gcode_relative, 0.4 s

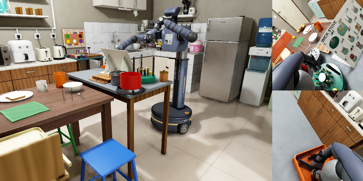R 676 -443 827, 7 2 -100, 75 -66 4, 6, tips 14 34 125, 24 54 126, 7 56 125, -11 43 56, -22 42 51. L 537 203 1134, 0 0 -100, -96 27 0, 40, tips 14 -20 124, 24 -74 125, 6 -74 125, -10 -40 66, -22 -39 59. Base. Camera 1568 1588 1248, -51 -80 -32, -84 54 0

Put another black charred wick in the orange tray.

T1 G91 G1 X-0.1 Y0.2 Z-2.3 A0.0 B0.0 C0.0 S0.0
T2 G91 G1 X0.0 Y0.0 Z0.0 A0.0 B0.0 C0.0 S39.4
